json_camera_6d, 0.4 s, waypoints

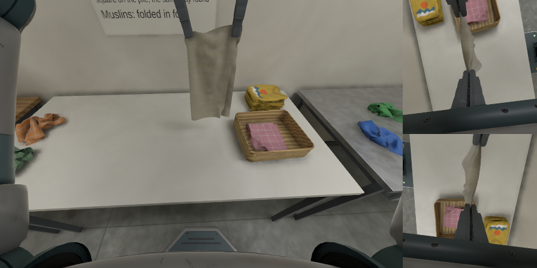R 104 -312 418, -3 60 80, 2 -80 60, 2. L -40 -311 421, 24 59 77, 0 80 -60, 2. Base. Head 0 49. Camera 576, 0 -66 -75
{"right": {"position": [0.104, -0.312, 0.418], "rotation": [-0.999, -0.033, -0.017, 0.016, -0.799, 0.601], "gripper": 0.002}, "left": {"position": [-0.040, -0.311, 0.421], "rotation": [0.971, -0.142, -0.195, -0.004, 0.797, -0.603], "gripper": 0.002}, "base": [0.000, 0.000, 0.000], "head": [-0.001, 0.850]}

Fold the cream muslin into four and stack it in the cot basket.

{"right": {"position": [0.098, -0.319, 0.428], "rotation": [-0.999, -0.030, -0.021, 0.012, -0.809, 0.588], "gripper": 0.004}, "left": {"position": [-0.046, -0.317, 0.431], "rotation": [0.971, -0.142, -0.194, 0.000, 0.807, -0.590], "gripper": 0.000}, "base": [0.000, 0.000, 0.000], "head": [-0.001, 0.848]}
